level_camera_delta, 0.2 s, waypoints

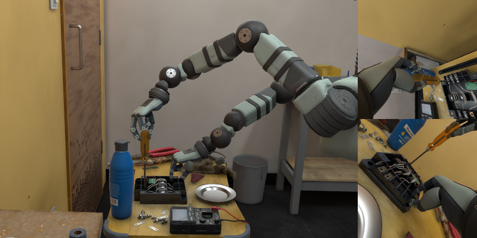R 7 535 1243, -31 95 -3, -94 -31 -14, 7, tips 13 25 104, 13 51 106, 6 38 53, -9 36 46. L -94 369 1168, 9 98 -19, 85 3 52, 16, tips 11 -24 104, 20 -50 105, 5 -55 105, -9 -36 47. Camera 566, 1 26 97, 100 -3 0

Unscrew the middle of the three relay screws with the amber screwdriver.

R500503500500500500493t502520493i505476488m500500500r500500500 L498504498500454500485t501482494i499503499m500513495r500500500
